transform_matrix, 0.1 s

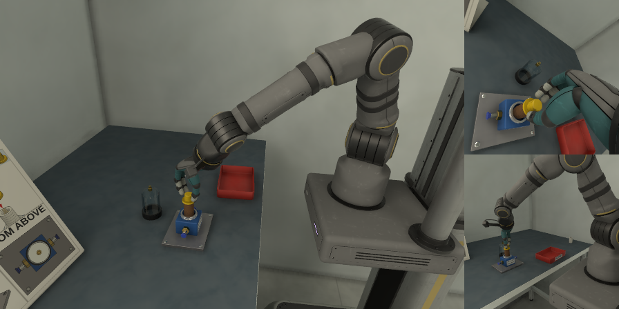R 491 124 961, 0 2 -100, 75 -66 -2, 27, tips 12 20 105, 18 59 105, 4 59 106. Base. Camera 362 700 1371, 5 -89 -46, -100 -8 5
matrix: 0.665 0.747 -0.004 0.491 0.747 -0.664 0.019 0.124 0.012 -0.016 -1.000 0.961; gripper: 0.027; thumb: 0.012 0.020 0.105; index: 0.018 0.059 0.105; middle: 0.004 0.059 0.106
base: 0.000 0.000 0.000

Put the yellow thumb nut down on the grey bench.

matrix: 0.977 0.214 0.005 0.490 0.214 -0.977 -0.002 0.125 0.004 0.003 -1.000 0.961; thumb: 0.012 0.019 0.105; index: 0.018 0.060 0.105
